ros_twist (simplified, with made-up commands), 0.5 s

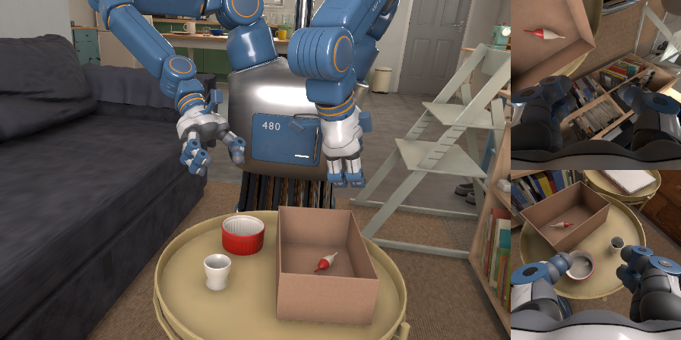R 466 -93 689, 53 60 -60, 77 -64 5, 58, tips 0 -41 116, 15 39 117, -15 39 117. L 488 156 722, -45 32 -83, -86 8 50, 56, tips 0 40 116, 15 -38 117, -15 -38 118. Camera 1154 114 941, -92 -18 -36, -21 98 5

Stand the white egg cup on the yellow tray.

finished: true
